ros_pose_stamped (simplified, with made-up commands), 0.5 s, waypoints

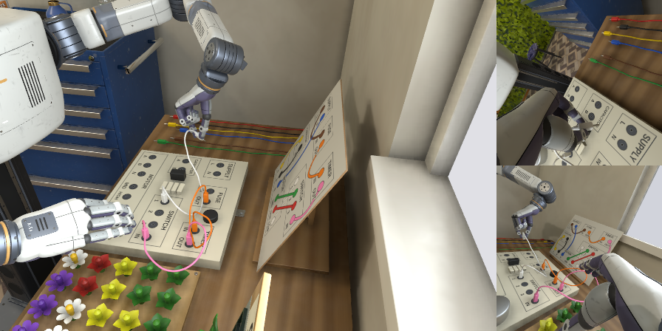R 463 -207 187, 4 56 -82, 67 60 44, 96, tips 15 -12 123, 21 106 124, 4 106 125, -13 107 122, -28 104 102. L 458 201 144, 15 -22 -96, 97 -17 19, 0, tips 14 -38 124, 16 -58 125, 7 -45 63, -10 -42 56, -22 -42 51. Base. Camera 850 -546 661, -26 76 -60, 94 34 2
right_pose: {position: {x: 0.4630, y: -0.2073, z: 0.1873}, orientation: {x: -0.348, y: -0.889, z: -0.283, w: 0.087}}
right_gripper: {position: 0.0960}
right_thumb: {thumb_x: 0.0149, thumb_y: -0.0121, thumb_z: 0.1231}
right_index: {index_x: 0.0211, index_y: 0.1057, index_z: 0.1242}
right_middle: {middle_x: 0.0040, middle_y: 0.1064, middle_z: 0.1253}
right_ring: {ring_x: -0.0125, ring_y: 0.1067, ring_z: 0.1216}
right_little: {little_x: -0.0281, little_y: 0.1044, little_z: 0.1022}
left_pose: {position: {x: 0.4581, y: 0.2013, z: 0.1438}, orientation: {x: 0.763, y: 0.632, z: -0.015, w: 0.135}}
left_gripper: {position: 0.0000}
left_thumb: {thumb_x: 0.0138, thumb_y: -0.0378, thumb_z: 0.1243}
left_index: {index_x: 0.0161, index_y: -0.0580, index_z: 0.1254}
left_middle: {middle_x: 0.0066, middle_y: -0.0450, middle_z: 0.0627}
left_ring: {ring_x: -0.0101, ring_y: -0.0416, ring_z: 0.0563}
left_little: {little_x: -0.0219, little_y: -0.0421, little_z: 0.0510}
base: {forward: 0.0000, left: 0.0000, turn_left: 0.000}

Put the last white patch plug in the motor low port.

right_pose: {position: {x: 0.4633, y: -0.2072, z: 0.1874}, orientation: {x: -0.348, y: -0.890, z: -0.283, w: 0.087}}
right_thumb: {thumb_x: 0.0149, thumb_y: -0.0120, thumb_z: 0.1231}
right_index: {index_x: 0.0211, index_y: 0.1056, index_z: 0.1242}
right_ring: {ring_x: -0.0126, ring_y: 0.1067, ring_z: 0.1216}
left_pose: {position: {x: 0.3850, y: 0.0689, z: 0.1380}, orientation: {x: 0.664, y: 0.668, z: -0.178, w: 0.284}}
left_thumb: {thumb_x: 0.0189, thumb_y: -0.0677, thumb_z: 0.1093}
left_index: {index_x: 0.0217, index_y: -0.0282, index_z: 0.1104}
left_middle: {middle_x: 0.0066, middle_y: -0.0447, middle_z: 0.0632}
left_ring: {ring_x: -0.0097, ring_y: -0.0428, ring_z: 0.0559}
left_little: {little_x: -0.0215, little_y: -0.0419, little_z: 0.0513}
base: {forward: 0.0000, left: -0.0001, turn_left: 0.000}
